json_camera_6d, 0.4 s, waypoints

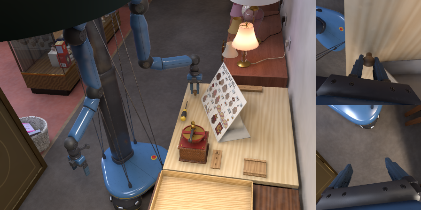R -455 388 1880, 10 79 61, 85 26 -47, 94. L 251 -89 2145, 6 91 40, 98 3 -22, 29. Base. Camera 2111, -10 -78 -61
{"right": {"position": [-0.455, 0.388, 1.880], "rotation": [0.524, -0.564, 0.638, 0.846, 0.256, -0.469], "gripper": 0.094}, "left": {"position": [0.251, -0.089, 2.145], "rotation": [0.214, -0.403, 0.890, 0.975, 0.032, -0.220], "gripper": 0.029}, "base": [0.000, 0.000, 0.000]}

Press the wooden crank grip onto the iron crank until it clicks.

{"right": {"position": [-0.456, 0.388, 1.880], "rotation": [0.524, -0.564, 0.638, 0.846, 0.256, -0.469], "gripper": 0.094}, "left": {"position": [0.230, -0.117, 2.007], "rotation": [0.238, -0.397, 0.886, 0.957, -0.059, -0.284], "gripper": 0.000}, "base": [0.000, 0.000, 0.000]}
